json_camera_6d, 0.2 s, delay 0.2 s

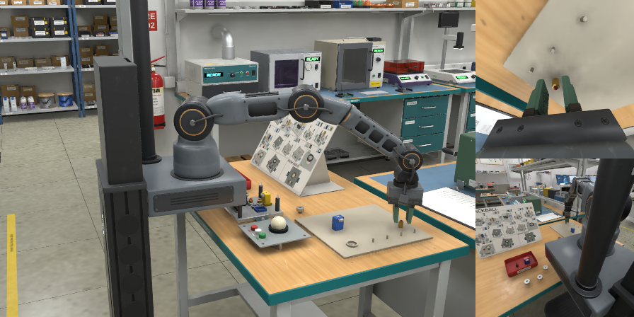R 492 176 1510, 1 95 30, -99 -4 16, 26. Base. Camera 666, 0 -95 -30
{"arm": {"position": [0.492, 0.176, 1.510], "rotation": [-0.164, 0.299, -0.940, -0.986, -0.043, 0.158], "gripper": 0.026}, "base": [0.000, 0.000, 0.000]}

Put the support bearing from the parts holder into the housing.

{"arm": {"position": [0.492, 0.188, 1.514], "rotation": [-0.164, 0.299, -0.940, -0.986, -0.042, 0.159], "gripper": 0.026}, "base": [0.000, 0.000, 0.000]}
